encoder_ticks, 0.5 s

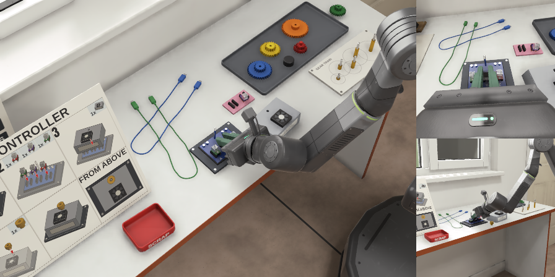R joints -46 49 98 -96 43 -41, 586 332 782, 81 -14 -57, -17 -98 0, 11. Torso joints 305. Camera 64 1062 1980, 37 -47 -80, -79 -61 0
1530,2605,3162,951,2534,1578,11,305

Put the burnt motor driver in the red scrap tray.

1522,2566,3156,1005,2533,1510,0,305
